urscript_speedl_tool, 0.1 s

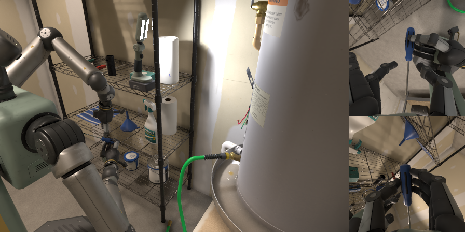R -334 700 983, -20 -8 98, -65 76 -7, 20, tips 0 -21 145, 23 15 146, 0 17 146, -23 17 146. L -358 613 967, -23 96 17, 38 25 -89, 42, tips 0 31 145, 23 -103 129, 0 -29 146, -23 -102 129. Camera 1355, 0 48 88, 100 0 0

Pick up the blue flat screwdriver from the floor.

speedl(in_tool([0.000, 0.000, 0.000, 0.00, 0.00, 0.00]), a=5) # right
rq_move(244) # right
set_thumb([0.000, 0.000, 0.000]) # right
set_index([0.000, 0.000, 0.000]) # right
set_middle([0.000, 0.000, 0.000]) # right
set_ring([0.000, 0.000, 0.000]) # right
speedl(in_tool([-0.001, 0.018, 0.008, 0.01, -0.04, 0.00]), a=5) # left
rq_move(170) # left
set_thumb([0.000, 0.000, 0.000]) # left
set_index([0.000, 0.000, 0.000]) # left
set_middle([0.000, 0.000, 0.000]) # left
set_ring([0.000, 0.000, 0.000]) # left
